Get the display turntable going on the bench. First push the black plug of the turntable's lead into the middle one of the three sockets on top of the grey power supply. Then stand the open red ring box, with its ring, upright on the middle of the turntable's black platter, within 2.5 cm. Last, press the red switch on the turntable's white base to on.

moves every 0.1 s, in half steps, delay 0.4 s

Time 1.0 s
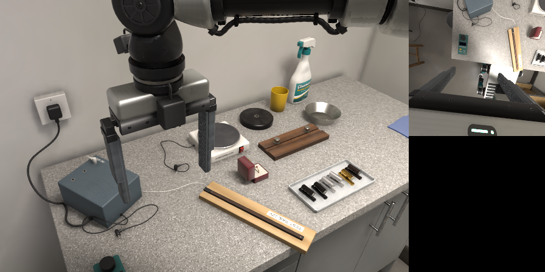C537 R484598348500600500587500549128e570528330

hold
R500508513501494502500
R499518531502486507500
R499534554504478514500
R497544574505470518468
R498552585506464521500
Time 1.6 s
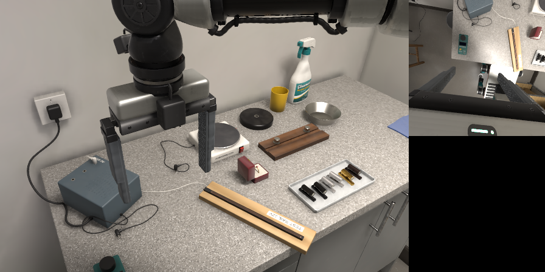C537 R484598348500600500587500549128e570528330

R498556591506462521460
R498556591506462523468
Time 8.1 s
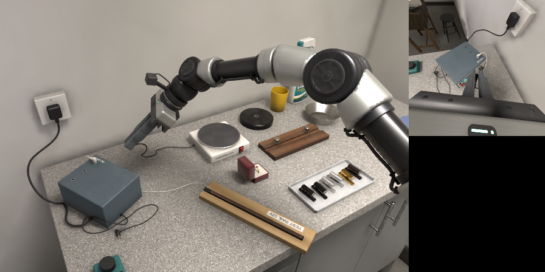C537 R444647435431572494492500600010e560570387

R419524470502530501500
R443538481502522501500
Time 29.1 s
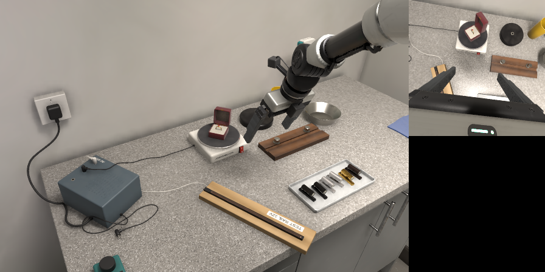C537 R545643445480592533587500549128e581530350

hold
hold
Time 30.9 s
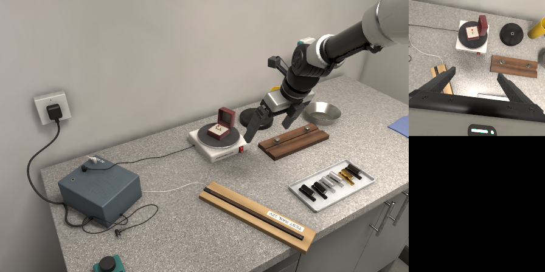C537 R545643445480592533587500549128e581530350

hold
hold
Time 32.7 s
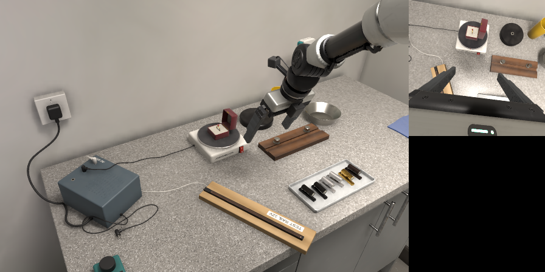C537 R545643445480592533587500549128e581530350

hold
hold
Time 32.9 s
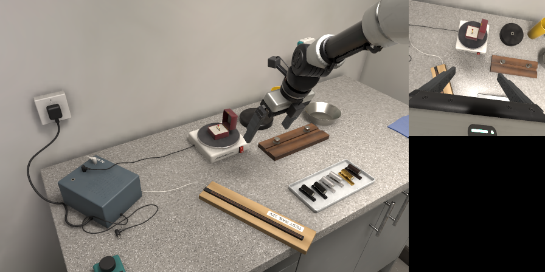C537 R545643445480592533587500549128e581530350

hold
hold
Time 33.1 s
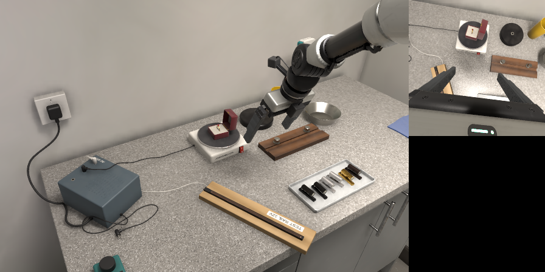C537 R545643445480592533587500549128e581530350

hold
hold
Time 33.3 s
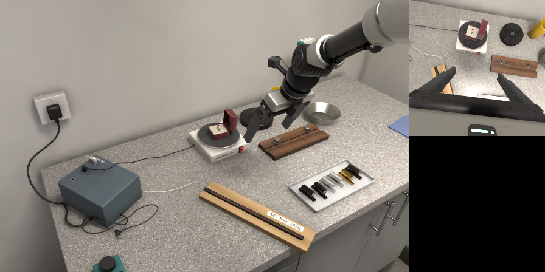C537 R545643445480592533587500549128e581530350

hold
hold
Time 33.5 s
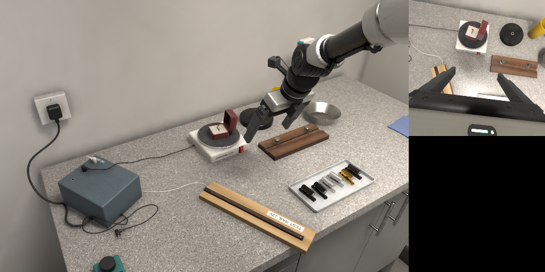C537 R545643445480592533587500549128e581530350

hold
hold
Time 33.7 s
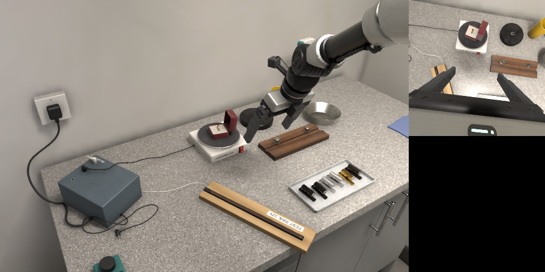C537 R545643445480592533587500549128e581530350

hold
hold
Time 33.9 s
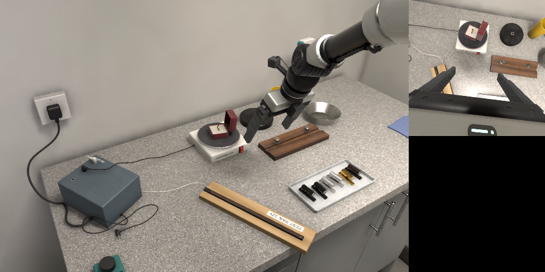C537 R545643445480592533587500549128e581530350

hold
hold
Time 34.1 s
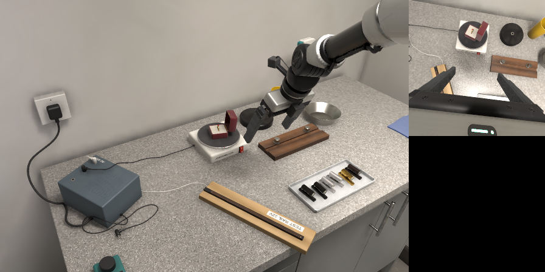C537 R545643445480592533587500549128e581530350

hold
hold
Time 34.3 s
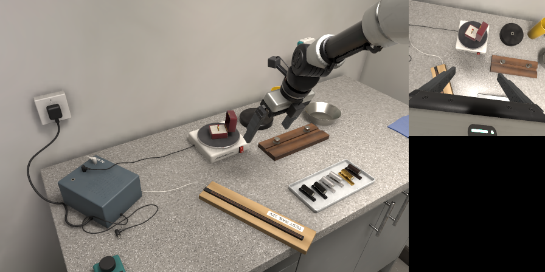C537 R545643445480592533587500549128e581530350

hold
hold
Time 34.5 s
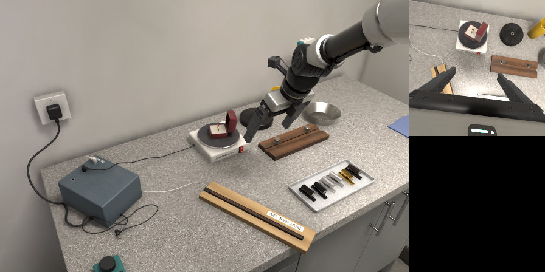C537 R545643445480592533587500549128e581530350

hold
hold
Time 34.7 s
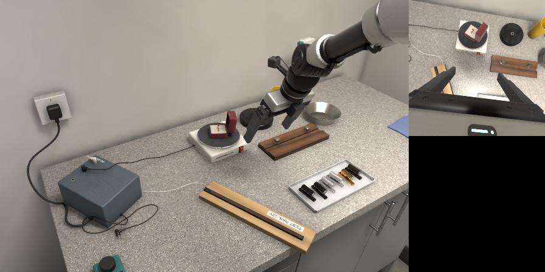C537 R545643445480592533587500549128e581530350

hold
hold
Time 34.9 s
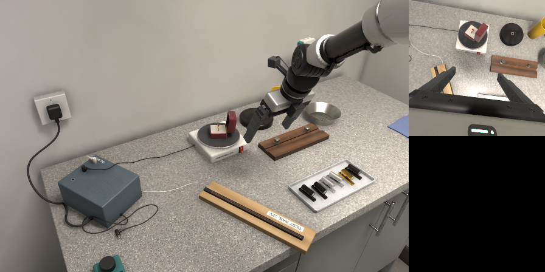C537 R545643445480592533587500549128e581530350

hold
hold
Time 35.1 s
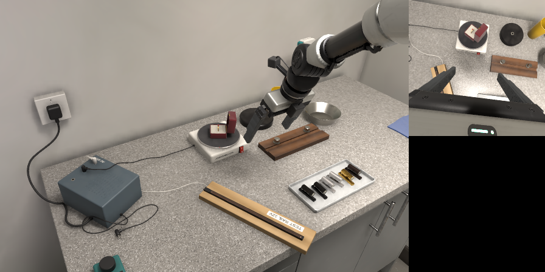C537 R545643445480592533587500549128e581530350

hold
hold
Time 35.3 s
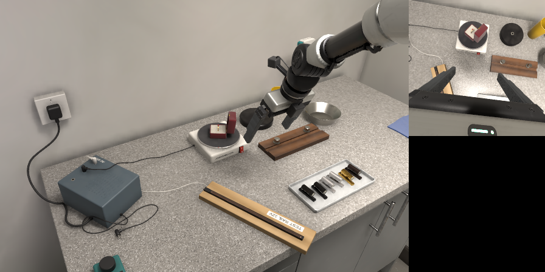C537 R545643445480592533587500549128e581530350

hold
hold
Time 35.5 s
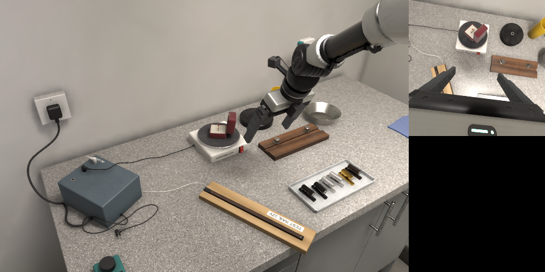C537 R545643445480592534587500549128e581530350

hold
hold
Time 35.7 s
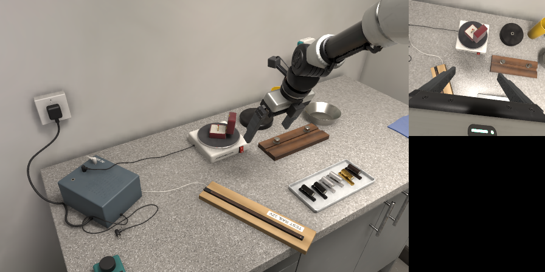C537 R545643445480592533587500549128e581530350

hold
hold
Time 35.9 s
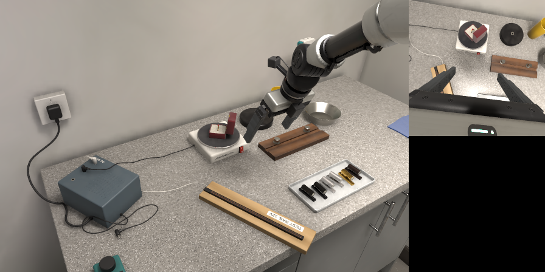C537 R545643445480592534587500549128e581530350

hold
hold
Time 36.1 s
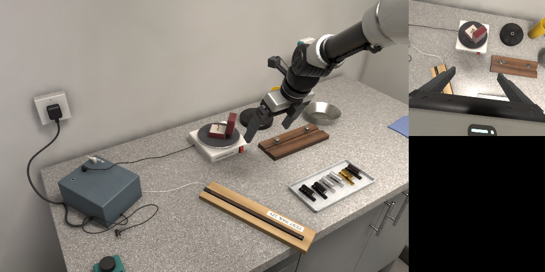C537 R545643445480592533587500549128e581530350

hold
hold
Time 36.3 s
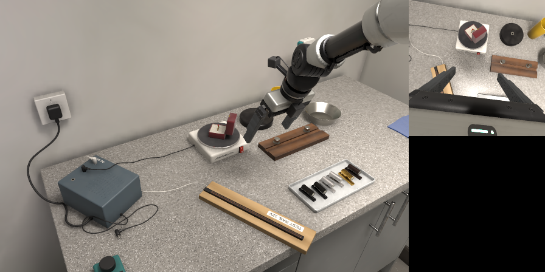C537 R545643445480592533587500549128e581530350

hold
hold
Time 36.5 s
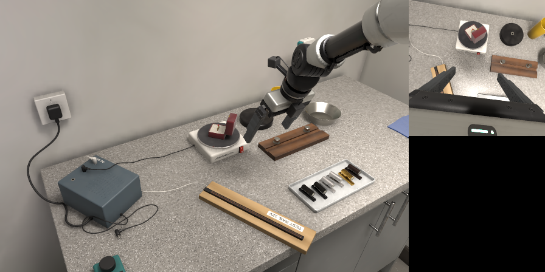C537 R545643445480592533587500549128e581530350

hold
hold
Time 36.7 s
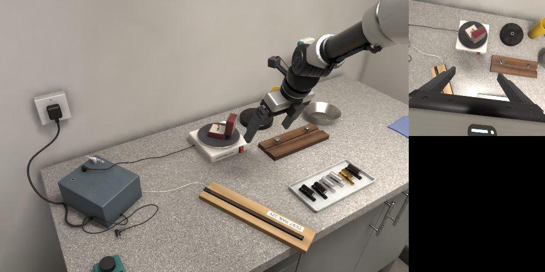C537 R545643445480592533587500549128e581530350

done
